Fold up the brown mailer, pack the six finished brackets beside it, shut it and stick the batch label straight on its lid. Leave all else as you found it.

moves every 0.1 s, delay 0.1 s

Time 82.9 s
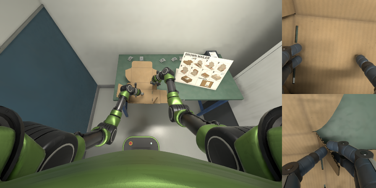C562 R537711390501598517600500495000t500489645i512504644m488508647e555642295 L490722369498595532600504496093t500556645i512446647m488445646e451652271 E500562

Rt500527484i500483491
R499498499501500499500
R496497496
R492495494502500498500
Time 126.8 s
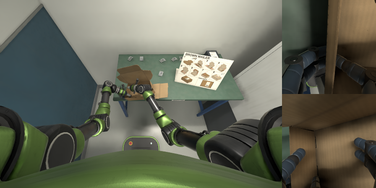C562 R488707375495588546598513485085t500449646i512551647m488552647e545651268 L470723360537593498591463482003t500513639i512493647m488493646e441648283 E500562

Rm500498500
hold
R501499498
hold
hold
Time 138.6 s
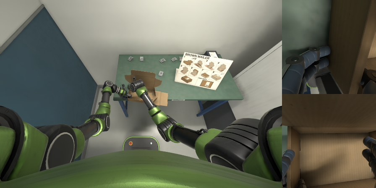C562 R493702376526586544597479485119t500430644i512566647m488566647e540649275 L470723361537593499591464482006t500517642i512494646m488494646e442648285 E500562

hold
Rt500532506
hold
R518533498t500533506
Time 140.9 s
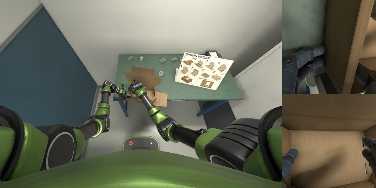C562 R497708373534585540594470484115t500434646i512566647m488566647e539649274 L470722360538593498591463482023t500524644i512484646m488483646e441648282 E500562

Rt500499500 L501500500t500495500i500508498m500508498
R501500500 L501499499t500489497i500512496m500513496
L501499498t500485495i500512496m500513496
R501500499 Lt500492497i500506498m500506498
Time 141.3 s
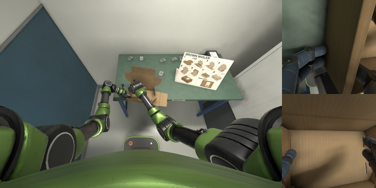C562 R496708373535585540594469484117t500433646i512566647m488566647e538649274 L470722359538593498591463482016t500522644i512489645m488488645e441648282 E500562

Lt500497500i500503500m500503500
Lt500501501i500501501m500500501
Lt500502501i500500501m500500501
Lt500501501m500499501
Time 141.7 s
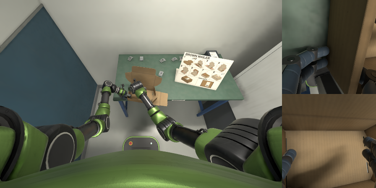C562 R497708373535585540594469484117t500433646i512566647m488566647e538649274 L470722359538593498591463482009t500518643i512492645m488491645e441648282 E500562

R500495499501501503500 L501499499t500502501i500499501
R498485498503501509500 Li500499501m500499501
R495479499504502511500 Lt500501501
R493479499503501510500
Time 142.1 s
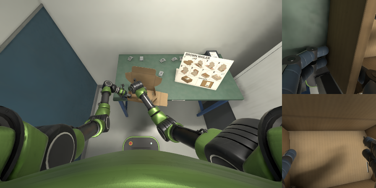C562 R496707373532586541595473483117t500433646i512566647m488566647e539649273 L470722359538593498591463482014t500521645i512490646m488490646e441648282 E500562

R491484501502501506500
R490492501
R492498501 Lt500500499
R495502500 Li500499500
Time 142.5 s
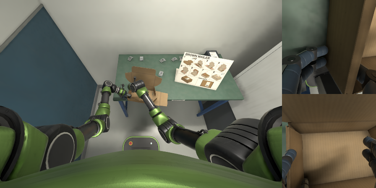C562 R493701374525587543596482481117t500433646i512566647m488566647e540650272 L470722359538593498591463482017t500523645i512490647m488489647e441648282 E500562

R499503499
R500503499 Lt500499500
R501503499 Li500501500
R502504499500500499500
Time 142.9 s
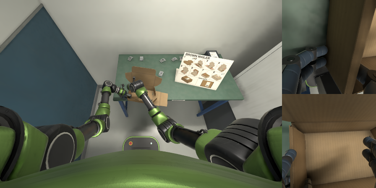C562 R492702374525587543596482481117t500433646i512566647m488566647e540650272 L470722359538593498591463482018t500524645i512489647m488489647e441648282 E500562

R502504499 Lt500499500
R503505499500500498500
R503506499499500497500
R504508499499500496500t500501500
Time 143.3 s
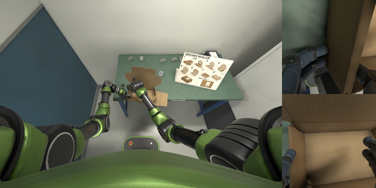C562 R492703374525587544596482481118t500432645i512566647m488566647e540650273 L470722360538593498591463482018t500524645i512489647m488488647e441648282 E500562

R504509498498500495500
R505511498t500502501
R505511498498500495500t500503501
Rt500504501
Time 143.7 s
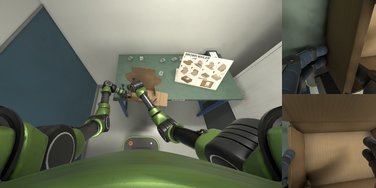C562 R492703375525586544596481481119t500431644i512566647m488566647e539649273 L470722360538593498591463482018t500524645i512489647m488488647e441648283 E500562

Rt500505502
hold
R504511498498501494500t500506502
Rt500506502
Rt500507503
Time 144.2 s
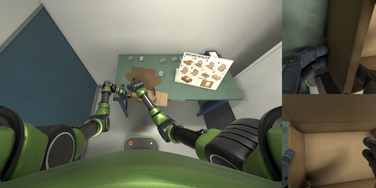C562 R492703375525586544596482481119t500431644i512566647m488566647e539650273 L470722360538593498591463482018t500524645i512489647m488488647e441648283 E500562

hold
R505511498t500507503 Lt500496499i500503499
Rt500507502 Lt500486495i500509496m500508497
Rt500508502 L500501500t500476490i500517492m500516493
